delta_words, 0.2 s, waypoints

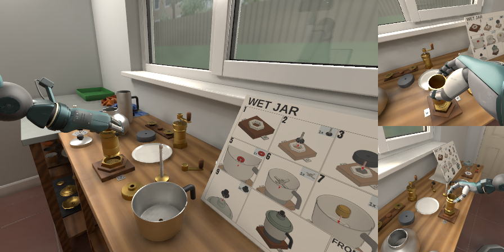R -239 223 520, 0 67 74, 100 0 0, 43, tips 15 16 124, 24 74 125, 7 75 125. Base. Camera 1152, 1 36 93, 100 -2 0

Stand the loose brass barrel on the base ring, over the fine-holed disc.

R down 2 tipaway 0 close 15t503521496i499489498m500491498 B500500500
